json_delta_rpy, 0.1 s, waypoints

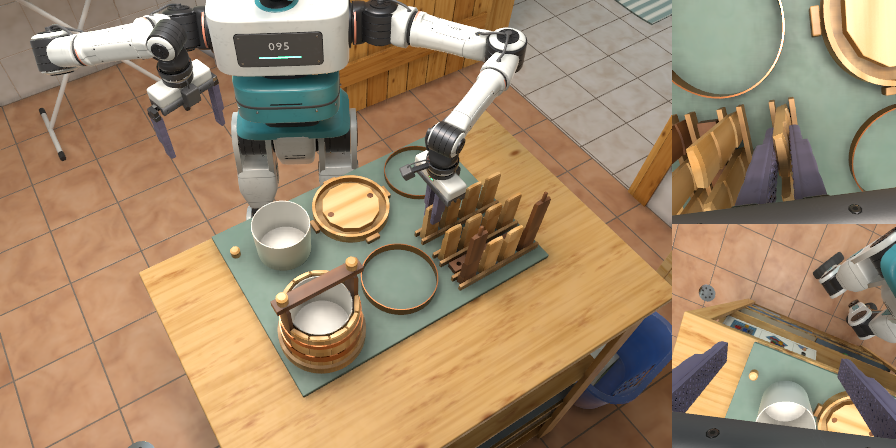R 340 -190 279, 0 0 -100, -69 73 0, 128. L 449 349 96, 0 0 -100, -87 -49 0, 14. Base. Camera 1320 127 1282, -58 -1 -81, 2 100 -2

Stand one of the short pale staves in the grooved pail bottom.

{"left": {"position": {"x": 0.2, "y": -0.4, "z": 25.8}, "rotation": {"roll": 0.4, "pitch": 0.1, "yaw": 0.0}, "grip": 0.00}, "base": {"forward": -0.1, "left": 0.0, "turn_left": 0.0}}
